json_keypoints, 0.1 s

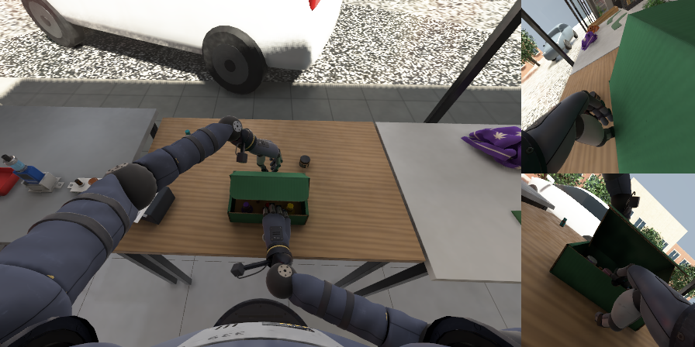R 407 -24 40, 50 3 -87, 87 4 50, 55, tips 15 12 124, 21 82 125, 4 82 125, -12 82 122, -28 84 109. L 592 -32 70, -9 -8 -99, -19 98 -7, 8, tips 15 -35 125, 21 -58 125, 4 -58 125, -12 -59 122, -27 -61 109. Base. Head 0 54. Camera 123 0 706, 58 0 -81, 0 -100 0
{"right": {"points": [348.0, -27.4, 144.4, 374.9, -25.4, 21.6, 440.0, -22.8, 58.8], "thumb": [14.9, 11.8, 124.0], "index": [21.2, 82.0, 125.1], "middle": [4.2, 81.6, 125.1], "ring": [-12.4, 81.7, 121.9], "little": [-27.5, 84.3, 109.3]}, "left": {"points": [602.9, -22.1, 188.7, 589.8, -18.1, 68.6, 595.1, -45.9, 70.5], "thumb": [14.9, -35.0, 124.5], "index": [21.1, -58.4, 125.0], "middle": [3.9, -58.4, 124.9], "ring": [-12.4, -59.3, 121.9], "little": [-27.1, -60.8, 109.1]}, "base": [0.0, 0.0, 0.000], "head": [0.001, 0.950]}

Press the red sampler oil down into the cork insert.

{"right": {"points": [352.2, -26.0, 140.6, 379.2, -23.9, 17.8, 444.3, -21.3, 55.1], "thumb": [15.0, 11.7, 124.0], "index": [21.2, 82.1, 125.1], "middle": [4.3, 81.5, 125.1], "ring": [-12.3, 81.9, 121.9], "little": [-27.3, 83.9, 109.3]}, "left": {"points": [602.7, -22.1, 188.7, 589.7, -18.2, 68.6, 595.0, -45.8, 70.5], "thumb": [14.9, -36.0, 123.5], "index": [21.1, -58.5, 125.0], "middle": [4.0, -58.0, 124.9]}, "base": [0.1, 0.0, 0.000], "head": [0.000, 0.948]}
